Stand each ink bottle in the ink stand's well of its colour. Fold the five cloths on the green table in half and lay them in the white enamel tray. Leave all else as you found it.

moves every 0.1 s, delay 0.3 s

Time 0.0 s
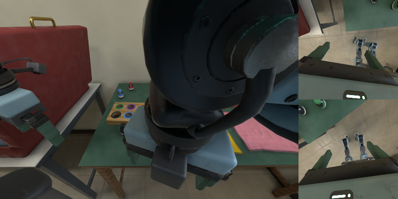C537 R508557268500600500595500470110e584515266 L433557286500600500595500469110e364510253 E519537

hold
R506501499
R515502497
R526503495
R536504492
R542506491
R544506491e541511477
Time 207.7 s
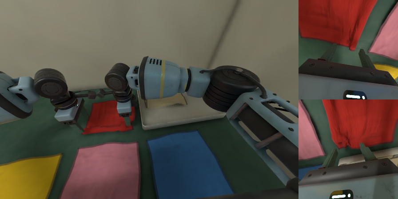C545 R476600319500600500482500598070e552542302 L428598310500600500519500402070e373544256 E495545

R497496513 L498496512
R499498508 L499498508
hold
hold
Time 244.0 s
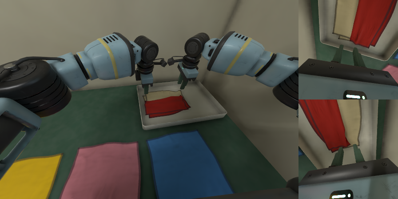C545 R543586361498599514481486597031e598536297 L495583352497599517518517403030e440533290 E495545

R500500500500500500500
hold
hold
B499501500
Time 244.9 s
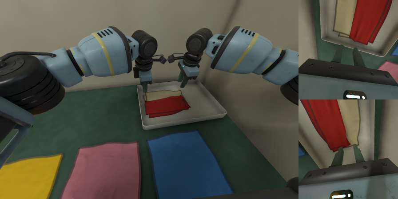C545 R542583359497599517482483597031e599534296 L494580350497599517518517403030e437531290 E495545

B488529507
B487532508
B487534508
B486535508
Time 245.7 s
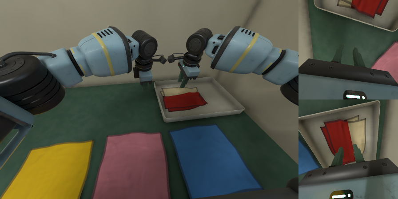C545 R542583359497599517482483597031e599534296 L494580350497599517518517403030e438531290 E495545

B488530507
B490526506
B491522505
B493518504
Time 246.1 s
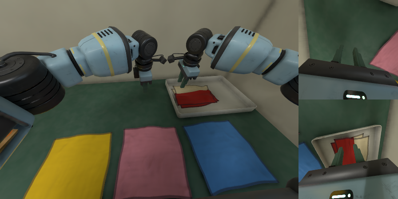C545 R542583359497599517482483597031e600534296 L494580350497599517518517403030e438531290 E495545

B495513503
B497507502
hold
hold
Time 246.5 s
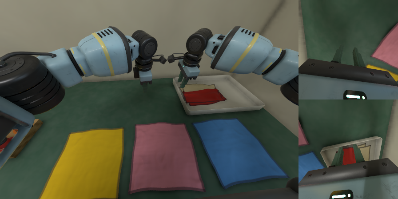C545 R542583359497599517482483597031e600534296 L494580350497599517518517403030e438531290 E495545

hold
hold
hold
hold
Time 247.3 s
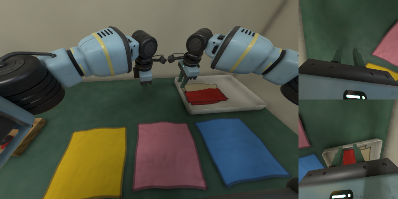C545 R542583359497599517482483597031e599534296 L494580350497599517518517403030e438531290 E495545

R484503483498501500533 L484503483498501500533
R478504477498501500500 L478504478
R474505472498501499500 L474504474498501499500
R472505469497501499500 L472504471497501499500
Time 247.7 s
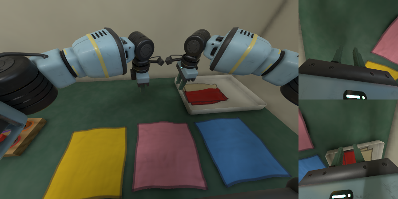C545 R539583355497599516482484597032e599534296 L490581346497599516517516403030e433531290 E495545

R471505468497501500500e489497504 L471505470497501500500e463499490
R471506468497501500500 L471506471497501500500
R471506468497501500500 L471505471497501500500
R471506469497501500500 L470505470497501500500
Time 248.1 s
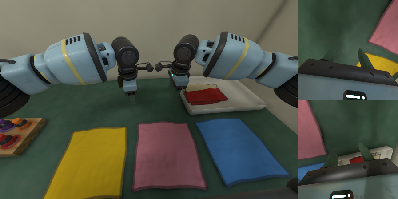C545 R527585343498599513484487598064e597535297 L479583335498599513516513402063e417533287 E495545

R471506469497501500500 L471505470497501500500
R471506468497501499500 L471506470497501500500
R471505468497501499500 L471506471497501500500e468501479
R471505469497501500500 L471505471497501500500
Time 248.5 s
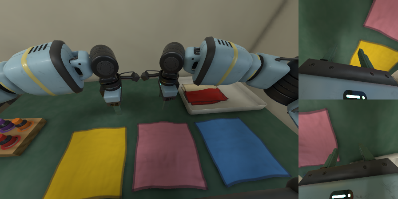C545 R515588329498600509485491598064e591534299 L466585321499600509515510402063e401533281 E495545

R472506469497501500500 L471505470497501500500
R472506468497501500500e474499504 L471506470497501500500
R471505468498501500500 L471505471497501499500
R472506470498501500500 L471505471497501500500
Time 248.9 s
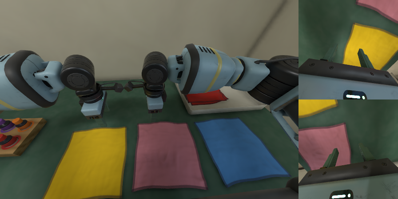C545 R502590315499600505487495599064e581536302 L453588308499600506513506401063e387535271 E495545

R473507471497501500500 L472506472498501500500
R474508473 L474508475498501500500
R476509476499500500500 L476509478
R479511479499500500500 L479510480e484502473
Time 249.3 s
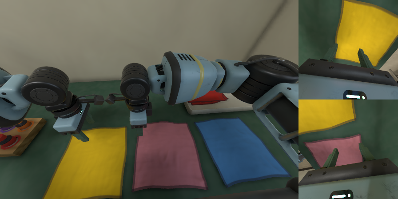C545 R490593301500600502489498599064e569536303 L441590295500600502512502401063e375537259 E495545

R481512481 L481511482499500500500
R482512482 L482512483
R483513484 L482513484
R485513486 L484513487
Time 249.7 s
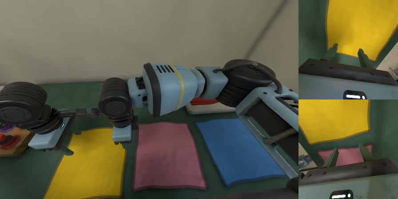C545 R480597290500600500489500599064e558538303 L431594285500600501511501401063e366539246 E495545

R488513488 L488513489
R491512492e490504498 L491513492
R494512496e492503498 L494512495
R497510498 L497510497
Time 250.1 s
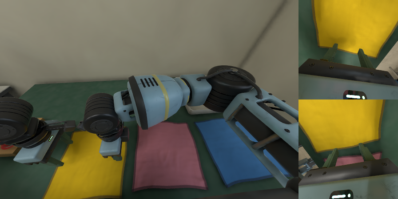C545 R473603283500600500489500599064e549542302 L424600278500600500511500401063e362542235 E495545

R499508499 L499508499
R501506499 L500506500
R501503500 L500503501
hold
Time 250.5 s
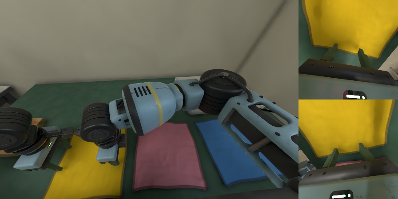C545 R470608281500600500489500599064e546544301 L422605276500600500511500401063e360544231 E495545

R500501500
hold
R500500500
hold
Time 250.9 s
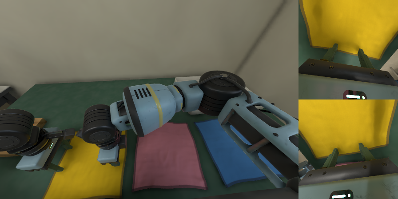C545 R471609281500600500489500599064e546545301 L422607277500600500511500401063e360544231 E495545

R500501501 L500501500
R500502501 L500503499
R500504500 L500504499
R500505500 L500505499
R499505500 L500505499
R499505500 L500505499
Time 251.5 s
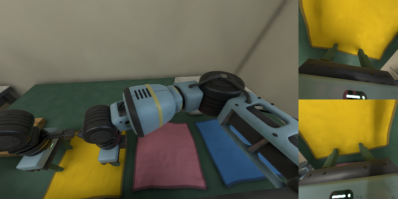C545 R471610281500600500489500599064e546546301 L422607277500600500511500401063e360544231 E495545

R500504500 L500504499
R500504500 L500503500
hold
L500501500
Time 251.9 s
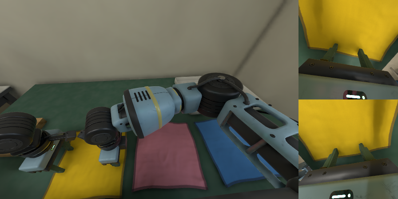C545 R470612282500600500489500599064e545547301 L422609276500600500511500401063e360545231 E495545

hold
hold
L500502500
L500503500
L500504500
hold
hold
R500504500500500500495 L500504500500500500495
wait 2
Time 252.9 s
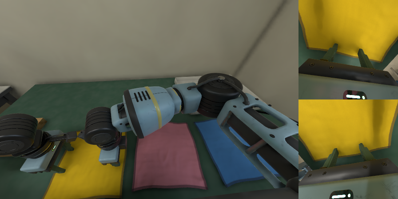C545 R470612282500600500489500599064e545547301 L421610276500600500511500401064e360545231 E495545

hold
R500504501500500500495 L500504501499500500495
hold
hold
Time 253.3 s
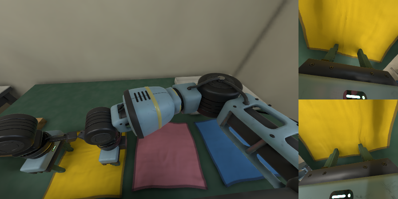C545 R470612282500600500489500599060e545547301 L422610276500600500511501401059e360545231 E495545

L500504500500500499500
R500504501500500500494 L500504500500500499495
hold
hold
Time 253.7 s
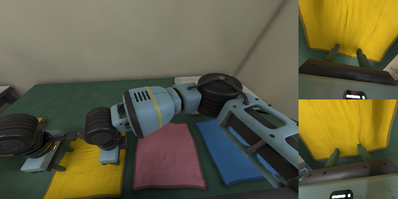C545 R470612282500600500489500599056e545547301 L422610276499600500511500401055e360545232 E495545

hold
R500504501500501500495 L500504500499500500495
hold
hold
hold
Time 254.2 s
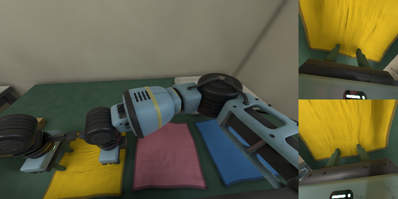C545 R470612282500600500489500599047e545547301 L422610276500600500511500401047e360545231 E495545

R500504500500500500495 L500504500500500500495
hold
hold
hold
R500504501500500500495 L500504500499500499495
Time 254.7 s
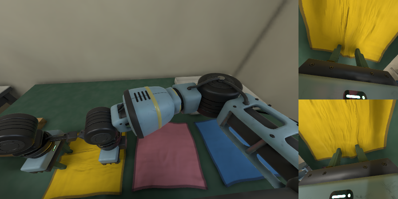C545 R470612282500600500489500599042e545547301 L422610276500600500511501401042e360545231 E495545

hold
hold
L500504499500500500500
R500504501500500500495 L500504499500500500495
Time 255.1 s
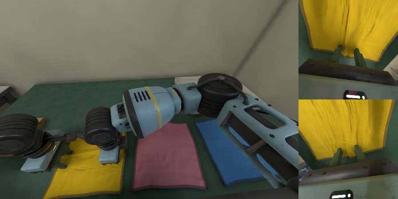C545 R470612282500600500489500599038e545547301 L422610276500600500511500401038e360545231 E495545

hold
hold
hold
R500504501500500500494 L499504501499500500495
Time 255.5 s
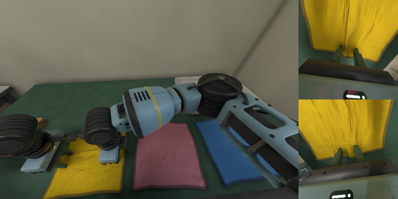C545 R470612282500600500489500599034e545547301 L422610276500600501511501401033e360545231 E495545

hold
hold
hold
R501504500500500500495 L499504500500500500495
hold
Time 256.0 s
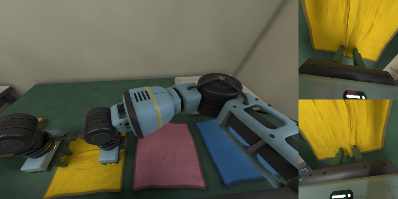C545 R470612282500600500489500599029e545547301 L422610276500600500511500401029e360545232 E495545

hold
hold
R500504501500500499495 L499504500499500500495
hold
hold
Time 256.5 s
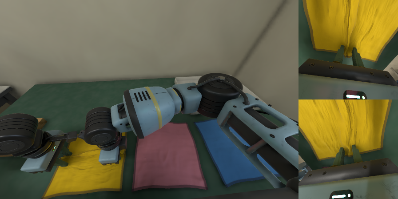C545 R470612282499600500489500599024e545547301 L422610276500600501511501401025e360545231 E495545

hold
R500504501500500500495 L500504499500500500494
hold
hold
hold
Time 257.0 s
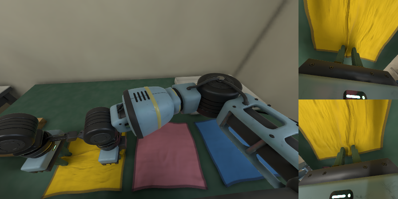C545 R470612282500600500489500599020e545547301 L422610277500600500511500401021e360545231 E495545

R500504501500500500493 L499504499499500500493
hold
R501504500
hold
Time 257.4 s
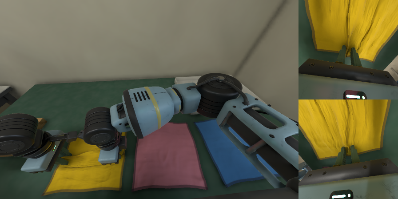C545 R470612282500600500489500599010e545547301 L422610276500600501511501401011e360545231 E495545

R501504500499500500497 L499504499499500500496
hold
R501504500500500499497 L499504499499500500497
hold
hold
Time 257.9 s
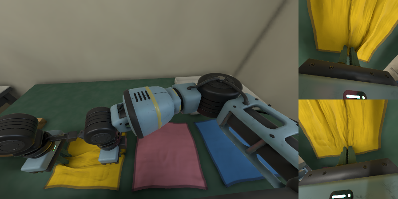C545 R470612282499600500489500599003e545547301 L422610276500600500511500401009e360545231 E495545

hold
L499504500500500500497
hold
L499504500500500500497
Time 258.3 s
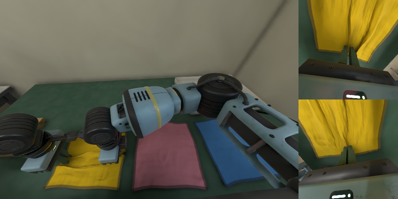C545 R470612282500600500489500599002e545547301 L422610276500600500511500401008e360545231 E495545

hold
hold
R501502500 L498502500
R501500500 L499500500
